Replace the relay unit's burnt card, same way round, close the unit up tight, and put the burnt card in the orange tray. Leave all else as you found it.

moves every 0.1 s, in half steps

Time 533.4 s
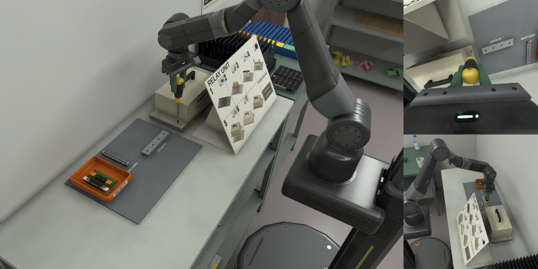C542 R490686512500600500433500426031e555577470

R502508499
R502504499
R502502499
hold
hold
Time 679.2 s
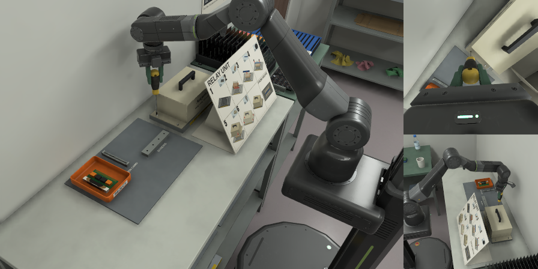C542 R469687525500600500598500522031e540593478

R503502501500608500500
R502502499500608500500
R502502499500608500500
R504502499502608499500
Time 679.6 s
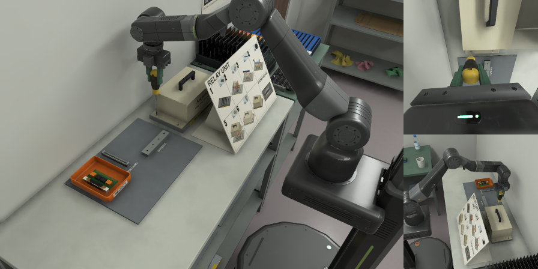C542 R469687525500600500589500454031e540593478

R504502499500610500500
R504502499500602500500
R502496499500556500500
R502492499500504500500
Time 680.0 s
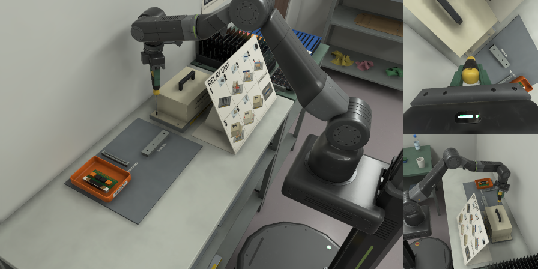C542 R469687525500600500535500406031e540593478

R502490499500452500500
R502494499500414500500
R502496499500398500500
R502498499500394500500
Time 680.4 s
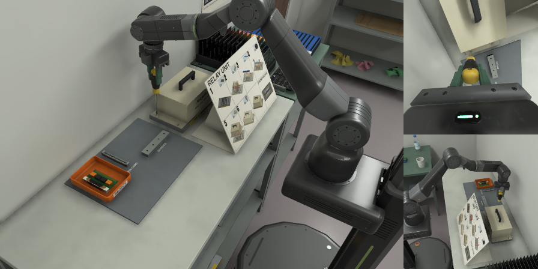C542 R469686525500600500578500437031e540593478

R501498497498394501500
R501498497498396501500
R502498499500396500500
R502498499500394500500
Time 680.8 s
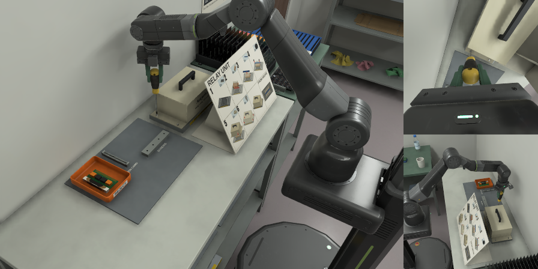C542 R469686525500600500600500510031e540593477

R502498499500394500500
R504498499500396500500
R504498499498396501500
R502498499498394501500
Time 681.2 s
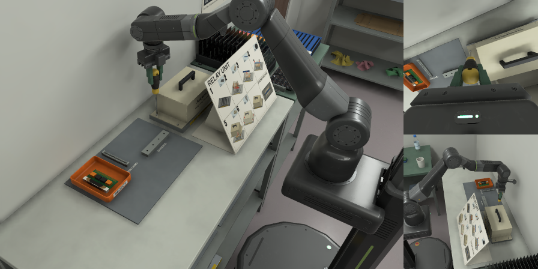C542 R469686525500600500563500577031e540593477

R502498499500394500500
R502498499500394500500
R504498499500394500500
R504498499501396502500
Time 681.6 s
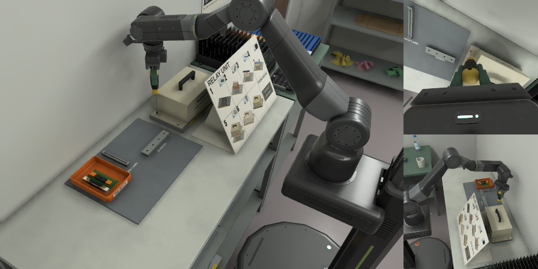C542 R469686525501600500490500599031e540593477

R502498499499396503500
R502498499500394500500
R503498501500394500500
R502498499500394500500
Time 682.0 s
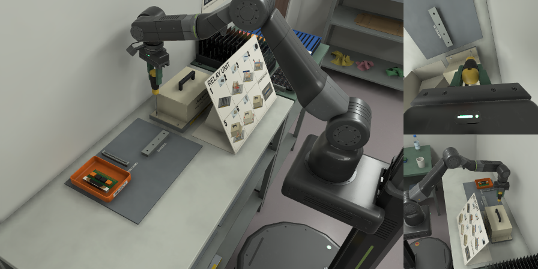C542 R469686525500600500429500570031e540593477

R503498501500396500500
R502498499500396500500
R502498499500394500500
R502498499498400501500
